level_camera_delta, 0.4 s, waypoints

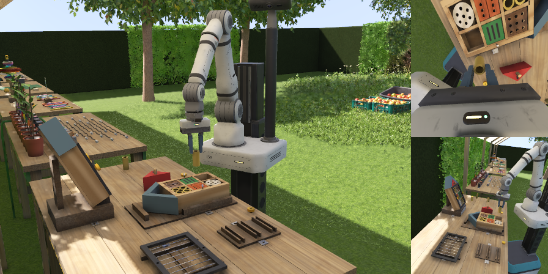R -48 421 1439, 1 100 0, -96 1 -27, 26. Base. Camera 594, -1 25 97, 100 2 0

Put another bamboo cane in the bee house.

R534515470499500500474 B500500500
